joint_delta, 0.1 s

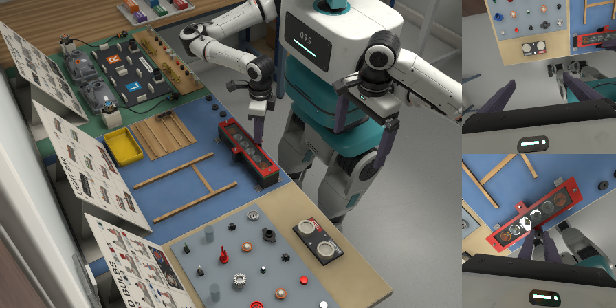R joints 73 16 -84 122 -104 100 146, 286 -15 907, 0 0 -100, -67 -74 0, 23. L joints 169 82 -126 131 -53 115 -126, 241 339 1142, 0 0 -100, 0 -100 0, 128. Torso joints 383. Base. Camera 877 857 1908, -34 -61 -72, -86 51 -2

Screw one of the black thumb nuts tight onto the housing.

R494501504503494503560515 B500500500
